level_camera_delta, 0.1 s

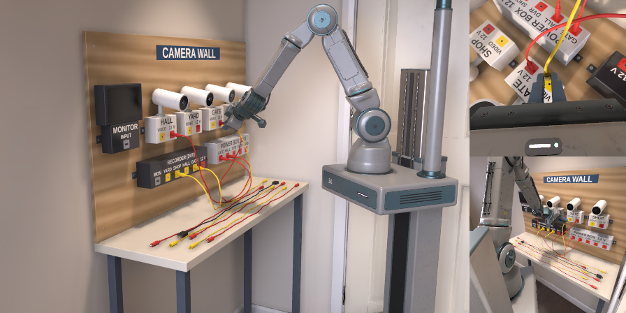R -31 246 1911, -44 46 77, -32 73 -61, 11. Base. Camera 542, 0 19 98, 100 0 0

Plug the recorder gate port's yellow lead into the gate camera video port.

R496499501500500500489 B500500500
